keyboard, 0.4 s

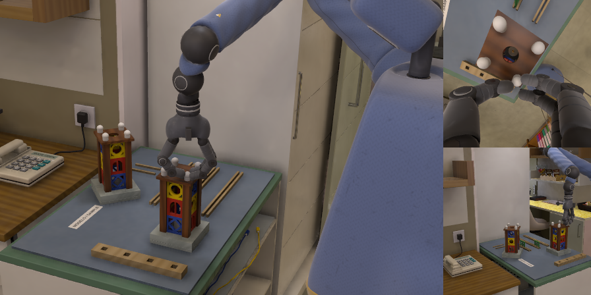R -62 705 1441, 1 100 0, 100 -1 9, 9, tips 0 -18 159, 15 15 161, -15 13 159. Base. Camera 930, 1 39 92, 100 -4 0

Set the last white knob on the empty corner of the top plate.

> z9 thumb 0 -6 1 index 0 7 1 middle 0 5 0
